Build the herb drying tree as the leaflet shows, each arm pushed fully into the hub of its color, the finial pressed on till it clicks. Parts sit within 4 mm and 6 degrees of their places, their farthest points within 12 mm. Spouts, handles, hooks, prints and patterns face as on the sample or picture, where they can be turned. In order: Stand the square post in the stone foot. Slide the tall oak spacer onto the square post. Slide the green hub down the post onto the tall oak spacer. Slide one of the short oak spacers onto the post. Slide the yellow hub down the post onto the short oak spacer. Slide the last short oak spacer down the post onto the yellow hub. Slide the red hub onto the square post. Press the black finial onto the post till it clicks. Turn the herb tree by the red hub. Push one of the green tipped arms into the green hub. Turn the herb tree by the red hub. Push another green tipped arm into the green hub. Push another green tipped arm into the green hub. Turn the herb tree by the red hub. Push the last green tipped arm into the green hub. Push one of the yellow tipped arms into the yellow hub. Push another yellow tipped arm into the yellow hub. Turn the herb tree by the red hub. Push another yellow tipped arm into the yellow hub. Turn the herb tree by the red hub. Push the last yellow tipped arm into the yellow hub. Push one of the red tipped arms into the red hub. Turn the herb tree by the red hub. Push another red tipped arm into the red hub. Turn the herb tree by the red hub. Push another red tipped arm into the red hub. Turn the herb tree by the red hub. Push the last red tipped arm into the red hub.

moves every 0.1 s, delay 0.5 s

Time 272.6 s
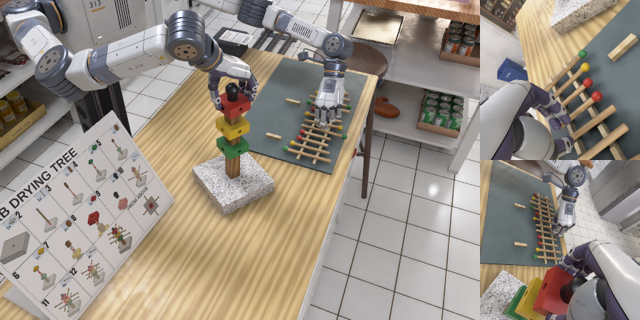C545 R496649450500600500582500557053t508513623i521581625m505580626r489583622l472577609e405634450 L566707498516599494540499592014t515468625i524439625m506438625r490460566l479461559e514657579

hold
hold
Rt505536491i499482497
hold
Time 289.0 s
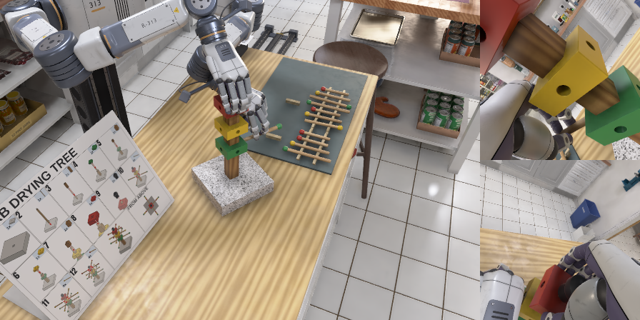C545 R498649449500600499554499416053t514513624i521581625m504581625r487582622l473589609e407626452 L513683459542590488437538568002t515463625i529448625m507444624r490457556l478458551e507650560

Rt504535492 L499499500501500500500
L500499500501499499500t508481493i500513494m499504498
Lt503493498i503505499m500501500
Rt502527495i500485498m500492498r500497500 L500501500501499499500t496510502i502495502m501493502r500501501l500501501
Rt500509500i500495500m500497500r500499500 Lt496513502i502488502m501489503r500501502
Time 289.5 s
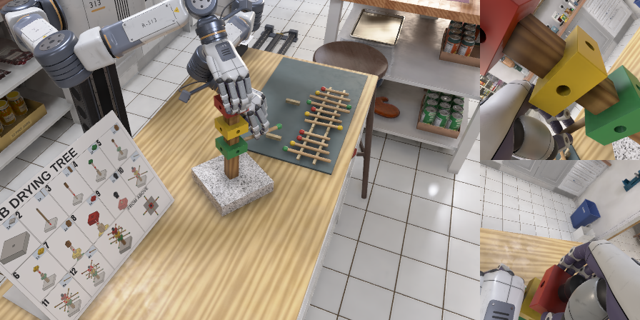C545 R498649449500600499554499416053t514513624i521581625m504581625r487582622l473589609e407626452 L513683459542590488437538568003t515464625i520446625m506445624r490457556l478458551e507649560

Rt499499500i500501500m500501500r500502500l500501500 Lt497510501i502488502m500490502r500502506l501502505
Rt499497500i500503500m500504500r500504500l500503499 Li503488501r500501504l501501504
Rt499496500i500505500m500506500r500506500l500505498 L501500500i502496500r500503504l501502504
Rt500488499i500512500m500512500r500510500l500508497 Lr500502503l500501505
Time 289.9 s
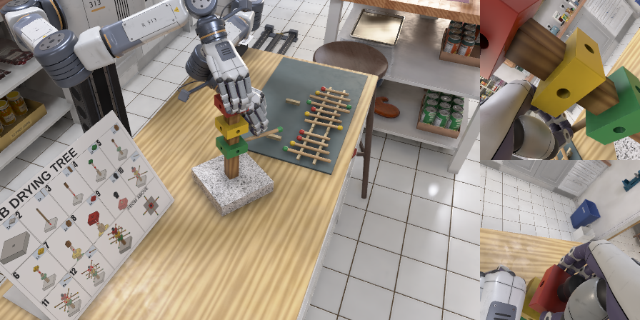C545 R498649449501600499554499416053t516513624i521582625m504581625r487581622l473589609e407626452 L513682459543590489437538568000t518460624i521448624m506446623r490457556l478458551e507649559

Rt500491500i500509500m500507500r500507500l500505498 Li500501500r500501503
Rt500495500i500503500l500502499 Lr500500502
Rl500498501 L500499500r500500502
Rt500502500 L501496502r500499501
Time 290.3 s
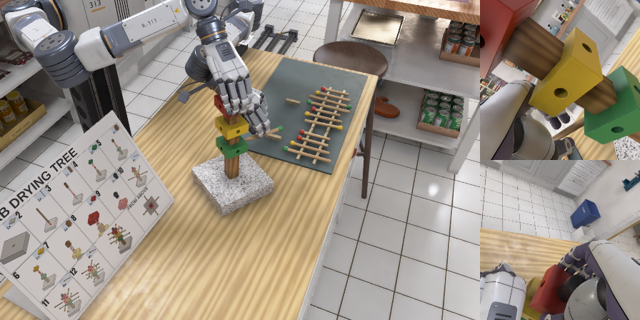C545 R499650449500600499554499416059t515510624i521584625m504583625r487584622l473590609e407626452 L513682459543590490437538568019t515470625i524436626m506437625r490459561l479460555e507649559

L503492505r500499501
R500497500r501500500 L505486510r500499501
R500493500 L507482514500501500500
R500489500500497500500 L513482521501504500500
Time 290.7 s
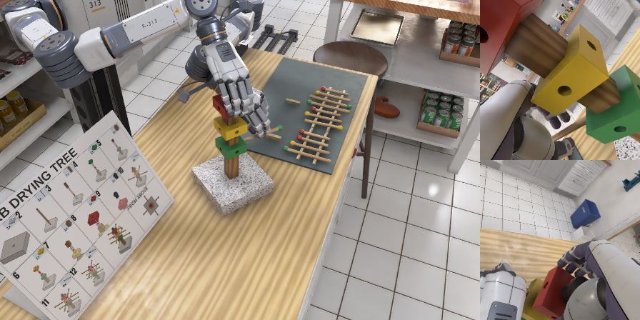C545 R499650449500600499554499416076t515501624i521592625m504592625r487592622l473594607e407626452 L513682459543590490437538568019t515470625i524436626m506437625r491461564l478461559e507649559

R500487501501494500500 L520485528503508501500t500498500i500501500m500501500e518488537
R500488500501488500500 L529490536504512502500t500494498i499503499m500503499l501500499
R500490501500482500500 L535494542505516502500t500499500i500501500m500501500l501500500
R500495500500474500500 L539498546506518503500t500495499i500502499m500502499
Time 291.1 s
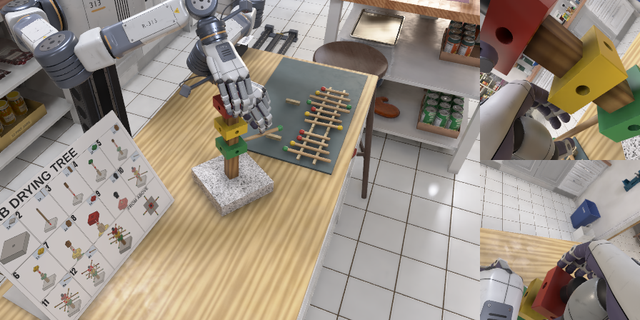C545 R499649449500600499554499416074t515503624i521591625m504592625r488592622l473593608e407625452 L515677462543589490437538568019t515470625i524436626m506437625r491460565l478461560e509647562

R499498501500469500500 L540499546507519503500t501493498i500504499m500503499r499500497l500499498e511491567
R499500499500466500500e487508490 L540499546507520503500t501490497i499505499m500504498l500500497
R499500499500464500500 L541498547507520502500t500503501i500500501m500499501r500500501l500500501
R499499500500464500500 L541498547507520502500t499507502r500500502l500500502
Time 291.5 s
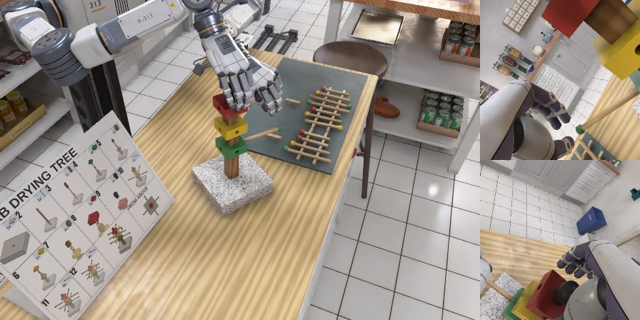C545 R498644449500600500566500425074t515503624i521591625m504591625r488592622l473593608e405624451 L525673475540591488448534578013t515467624i523438625m506438625r491460566l479461559e517644581

R499501500500464500500 L541500547507520503500l500500502
R500500500500464500500 L540502546506520503500i500499500r500500501
R500501500500465500500 L539506544506520503500
R499502500500469500500 L536515541506521502500
